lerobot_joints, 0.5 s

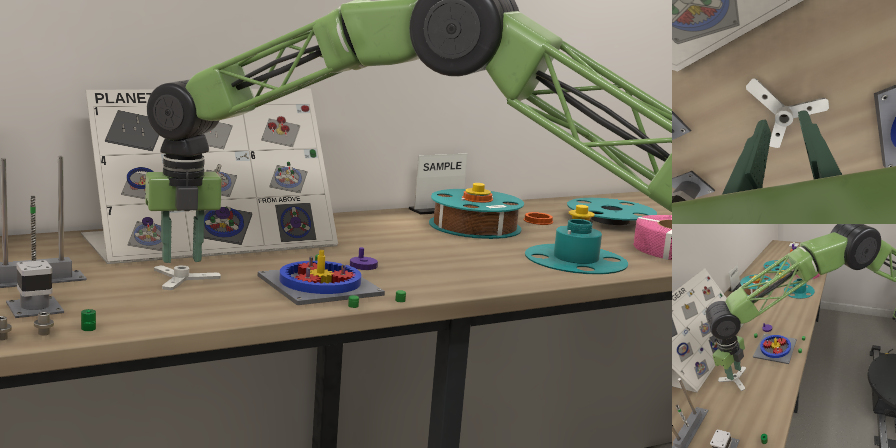R joints -12 58 58 0 64 49, 1082 210 29, 0 0 -100, -60 -80 0, 37. Torso joints 523. Base. Camera -38 1381 521, 56 -79 -25, -81 -59 6
{"j1.pos": -11.6, "j2.pos": 58.0, "j3.pos": 57.9, "j4.pos": 0.1, "j5.pos": 64.2, "j6.pos": 48.7, "grip.pos": 35, "t1.pos": 523.3, "forward.pos": 0.0, "left.pos": 0.0, "turn_left.pos": 0.0}

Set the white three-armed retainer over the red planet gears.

{"j1.pos": -11.6, "j2.pos": 58.8, "j3.pos": 58.8, "j4.pos": 0.2, "j5.pos": 62.6, "j6.pos": 48.7, "grip.pos": 35, "t1.pos": 523.4, "forward.pos": 0.0, "left.pos": 0.1, "turn_left.pos": 0.0}
